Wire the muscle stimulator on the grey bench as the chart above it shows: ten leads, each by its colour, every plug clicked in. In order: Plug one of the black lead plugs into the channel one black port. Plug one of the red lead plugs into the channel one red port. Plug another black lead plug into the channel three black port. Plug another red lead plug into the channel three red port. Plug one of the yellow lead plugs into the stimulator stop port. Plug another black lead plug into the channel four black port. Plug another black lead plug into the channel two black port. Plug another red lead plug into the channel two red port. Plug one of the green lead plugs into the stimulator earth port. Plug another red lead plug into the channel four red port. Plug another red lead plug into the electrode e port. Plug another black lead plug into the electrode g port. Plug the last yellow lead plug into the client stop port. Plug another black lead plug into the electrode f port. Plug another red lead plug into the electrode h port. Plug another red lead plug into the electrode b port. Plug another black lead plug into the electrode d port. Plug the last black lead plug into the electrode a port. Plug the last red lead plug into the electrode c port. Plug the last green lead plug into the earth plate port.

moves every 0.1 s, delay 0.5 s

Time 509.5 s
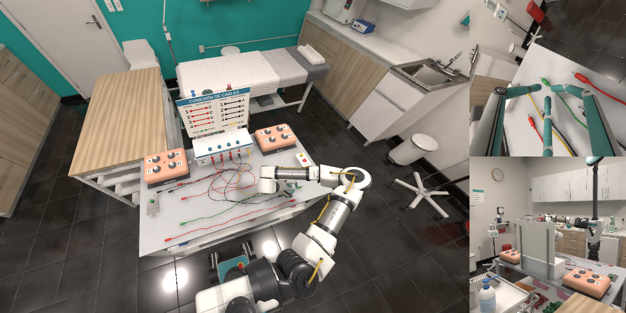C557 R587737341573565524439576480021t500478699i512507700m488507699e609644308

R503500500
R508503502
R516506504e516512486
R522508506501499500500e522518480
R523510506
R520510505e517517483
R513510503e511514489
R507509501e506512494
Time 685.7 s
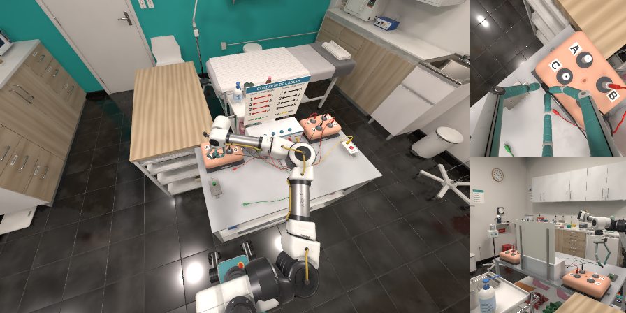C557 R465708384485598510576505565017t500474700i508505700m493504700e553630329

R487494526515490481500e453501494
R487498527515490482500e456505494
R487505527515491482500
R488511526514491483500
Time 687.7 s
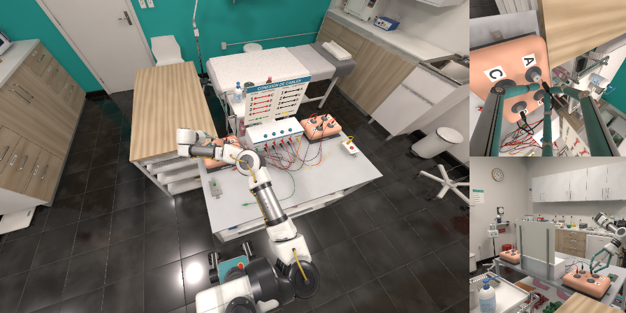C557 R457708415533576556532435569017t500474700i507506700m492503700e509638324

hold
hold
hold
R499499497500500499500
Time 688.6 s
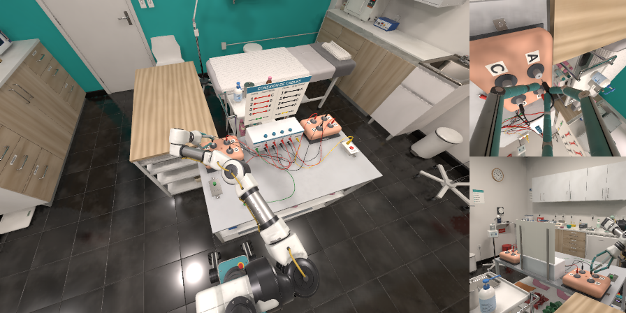C557 R457709415544573553522434572017t500474700i507506700m492503700e498647320

R503504499
R503504500
R503503500
R503503500
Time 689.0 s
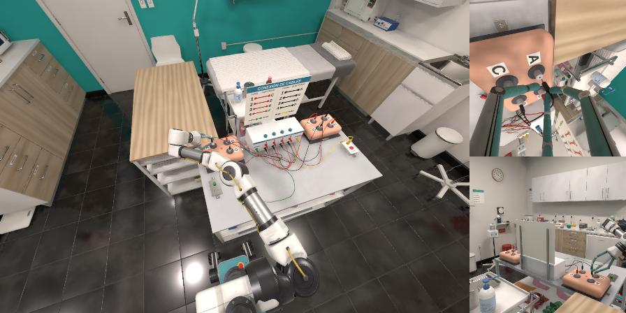C557 R456710414545572553521434572017t500474700i507506700m492503700e496649319

R502503500
R501503499
R500503498
R499503497
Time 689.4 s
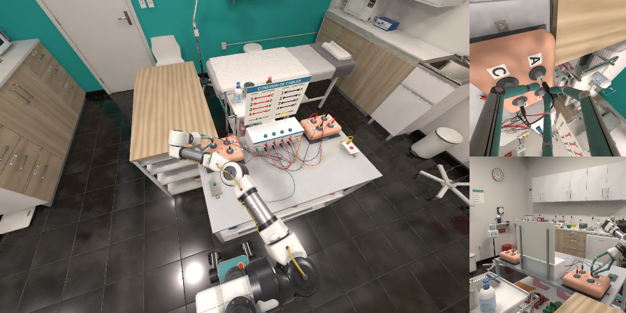C557 R457711414546572553521434572017t500474700i507506700m493503700e497651320

R499503497
hold
hold
hold
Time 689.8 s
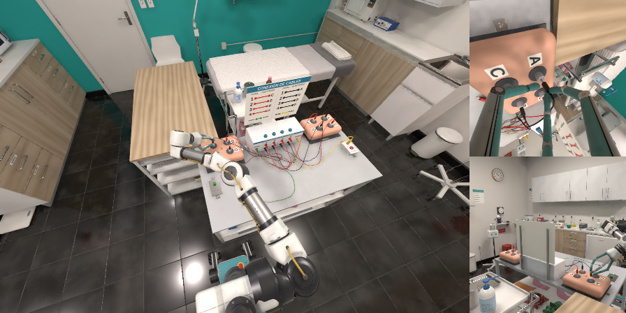C557 R457712415546572553521434572017t500474700i507507700m493503700e497652320

R500502498
R500504498
R500506497
R499508497
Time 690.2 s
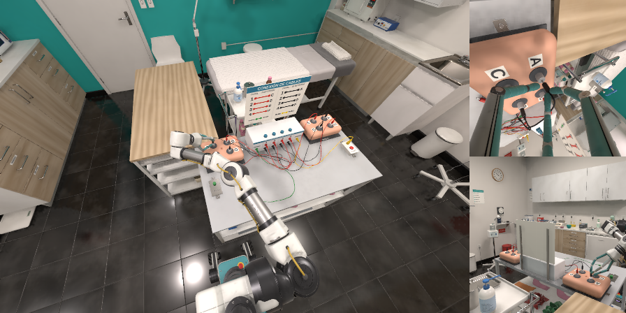C557 R457713415546572553521434572018t500474700i507508700m492504700e497652320

R499510496
R499510496
R498511495
R498512496m510495497
R498513496i497494499m507496498
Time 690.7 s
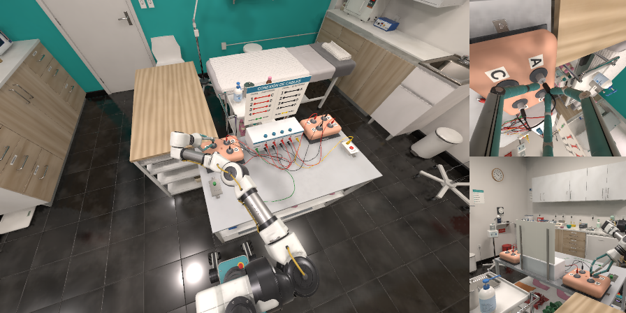C557 R457714415546572553521434572019t500474700i507509700m492505700e497653321

R499513496i498493499m507495498
Ri499492499m508493497
hold
hold
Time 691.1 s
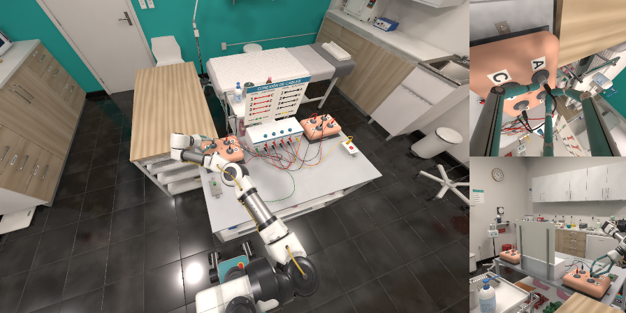C557 R456716415546571553521433571022t500474700i505512700m491508701e497654321

hold
R500506498i499496500m504496499
R500505499i500500501m500500501
R501501500t500499500i501500500m499500500
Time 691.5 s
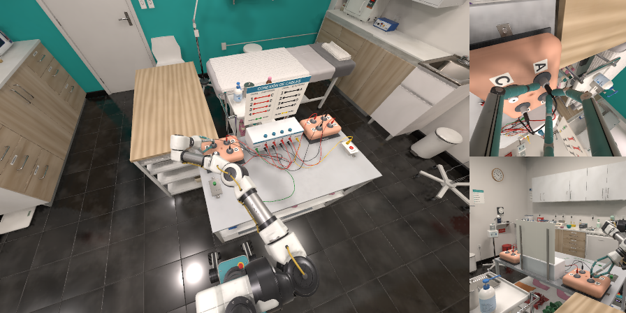C557 R456717414546571554521433571024t500474700i506513700m491509701e497655321

R502497501
R502492501t500501500
R501487499t500503500
R499482494t500504500i501500500
R497478487499501502500t500504500
R496475479497503506500t500504500i504499500m498501500e510478503
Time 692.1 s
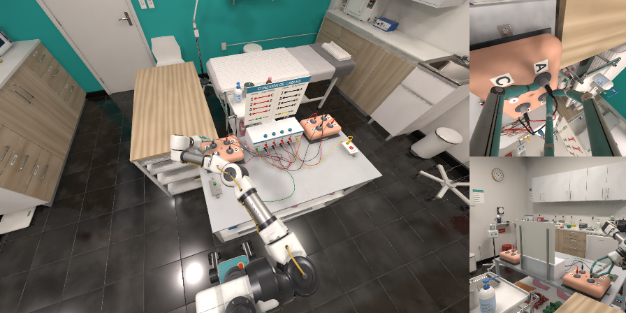C557 R456717414546571553521433572027t500473700i506516700m489511701e497654321

R498475473494506510500t500504500i509499500m494502499e516472504
R502476469491508514500i508498500m494501499e525471508
R508478468489510516500t500501500i505498500
R515481469488511518500i502498500
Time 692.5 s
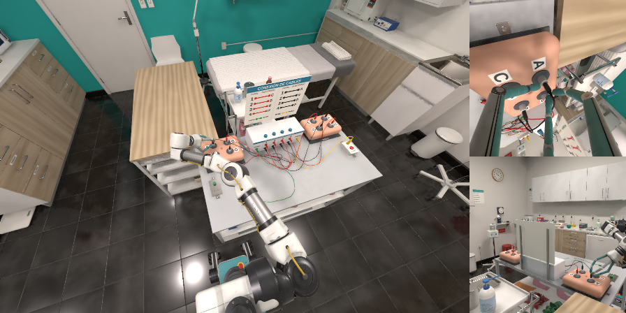C557 R456714413545572553521434572023t500476700i507514700m489509701e498651320

R521484471488511519500m500499500
R527488473488511519500
R530492476487512520500i500499500
R533495478487512520500
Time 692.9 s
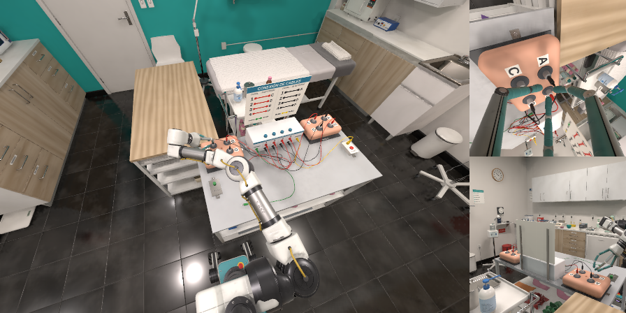C557 R455707405540580545533442574026t500481700i515512700m484510700e507641324

R534498480487512519500e565502508
R536501482488511519500e565505506
R536503483488511519500e566508502
R537506485487511519500
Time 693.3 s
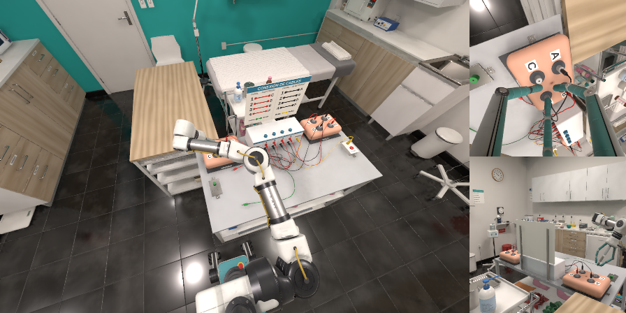C557 R461703395526592530552461576026t500481700i516510700m483510700e527636329

R537508486487512520500
R537511487487512520500
R537514488488512519500
R536515490488511519500
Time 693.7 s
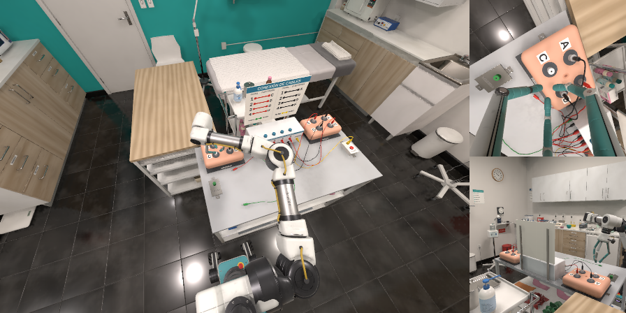C557 R471704388508599514568484572026t500481700i516510700m483510700e549636331

R536517490488511519500
R535519491488511520500
R534521492488511520500
R533523494488511520500e545527479
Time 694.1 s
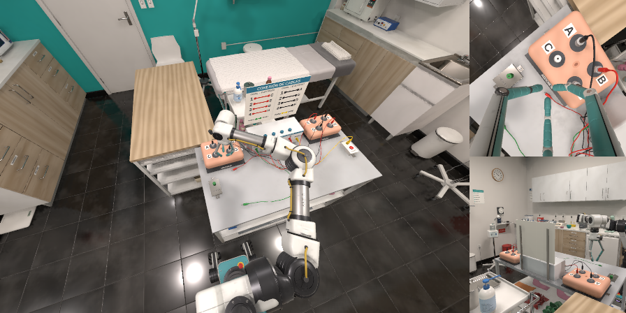C557 R482707383486599501578510562026t500481700i516510700m483510700e570643329

R532525494488511519500
R531527495488511519500
R530529496488511519500
R528531497488511518500
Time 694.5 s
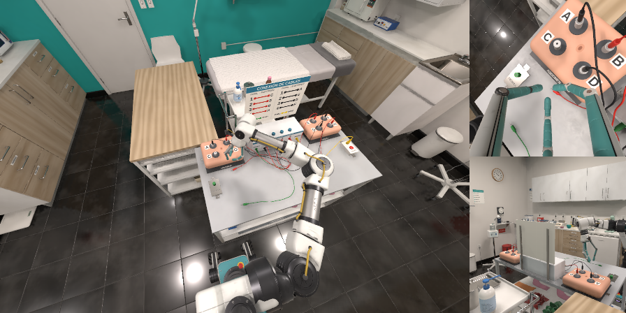C557 R492713379464593491580535549026t500481700i516510700m483510700e588652324

R525532498490510517500
R522532499492508513500
R519532499495506510500
R515526499497503506500
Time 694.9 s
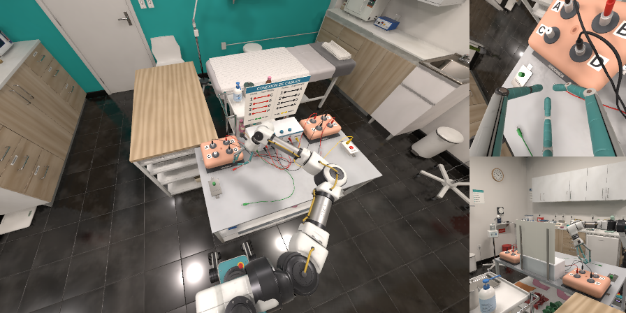C557 R501721377444581484574558533026t500481700i516510700m483510700e601661316

R510519499498502503500
R505510499
hold
hold
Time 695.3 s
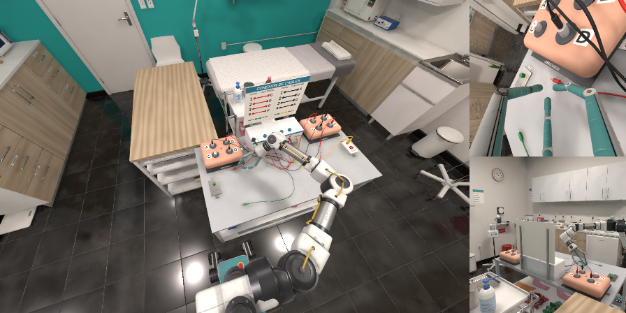C557 R508731377428568483565574518026t500481700i516510700m483510700e607668311

hold
hold
Rt500496500i495497500m504498500
hold
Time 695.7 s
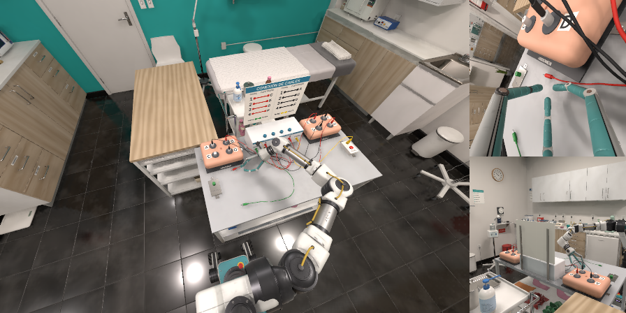C557 R511737377425564483563577515026t500481700i516510700m483510700e608671310

Rt500496500m504498500
Rt500496500m503499500
hold
hold
hold
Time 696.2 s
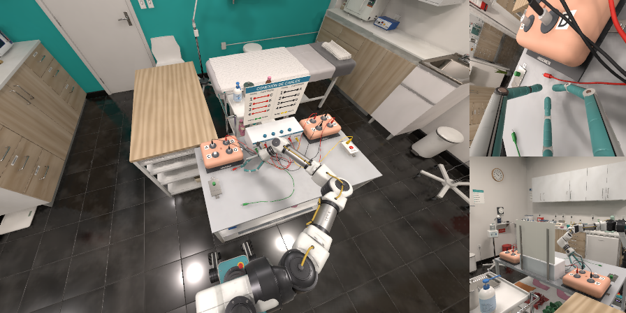C557 R511737377425564483563576514023t500478700i513508700m486508700e608671310

hold
hold
R495500500500504500500
R490502501500510500500
R485504502500516500500e510497491
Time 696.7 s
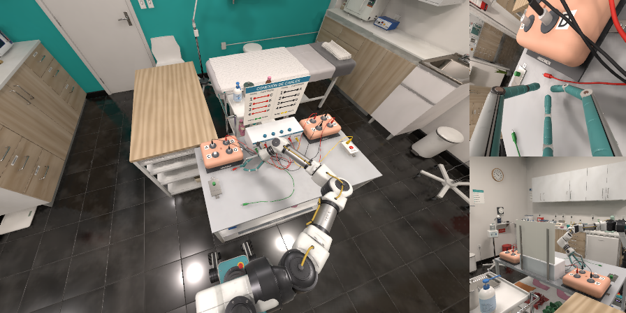C557 R511737377425564483563576515023t500474700i512507700m489507700e608671310

R481505503500521500500e512495490
R479506504500523500500
R479507504500522500500
R485507502501516500500
R490507500501510501500
R495509499
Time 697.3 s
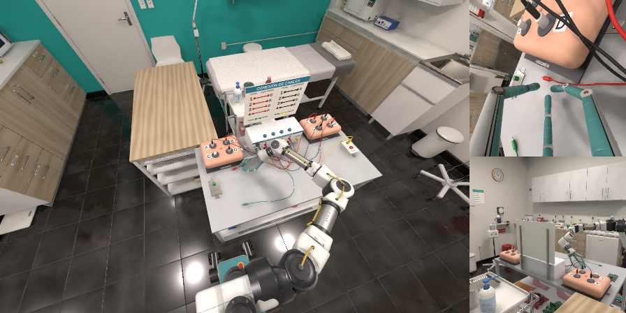C557 R508738379424565491564576507023t500474700i511507700m489507700e610670308

R498510498
R500508497
R502505494
R504502491
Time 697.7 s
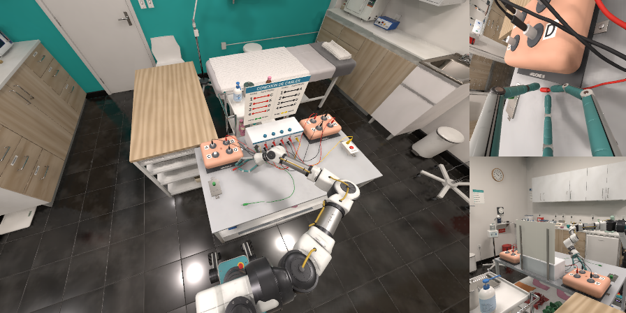C557 R502741381424565508564576493023t500474700i511507700m489507700e613669306

R506500487
R508499484i499501499m499500500
R509499481m498501500
R510499481i499502499m497501500
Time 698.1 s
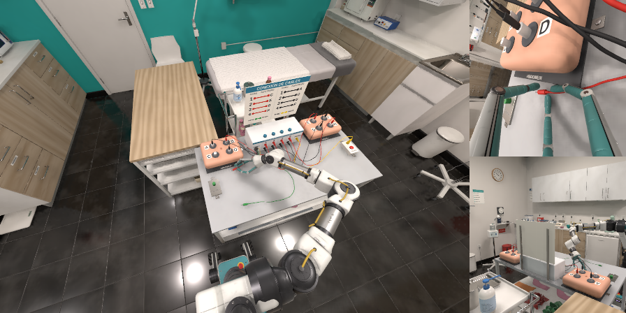C557 R501744381424564510563577491023t500474700i511507700m489507700e613670305

R509499480i500502500m497502500
R509498481i501501501m498502501
R507496483m499503501
R505492488m501502501
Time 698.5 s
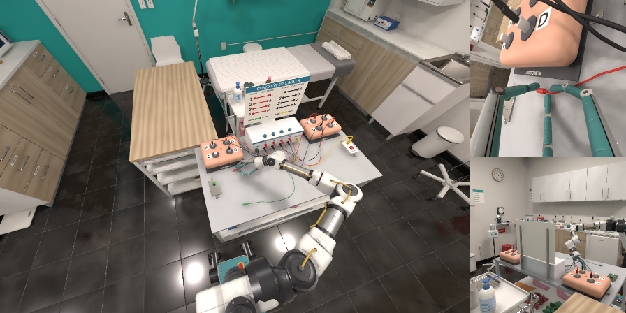C557 R504744377424564511563577491022t500474700i511506699m489506699e616669302

R503488494500498500500i500500501m503502501
R503487501500493499500i500499500m503499500
R505488505500487499500m501498500
R507489507500481500500m500498499
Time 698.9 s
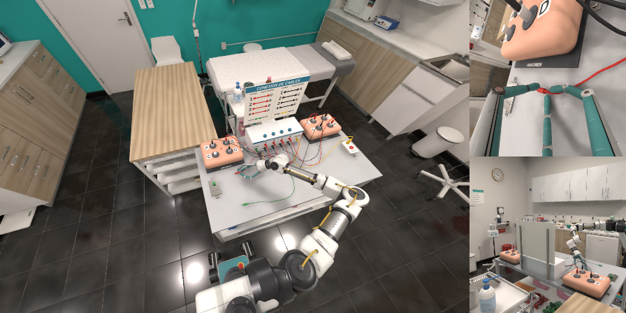C557 R507744372424564511563577491024t500474700i511507699m487507699e620669297

R509490508500477500500e479502524
R509490508500475500500
R509490508500475500500m499500500
R507490507500478501500
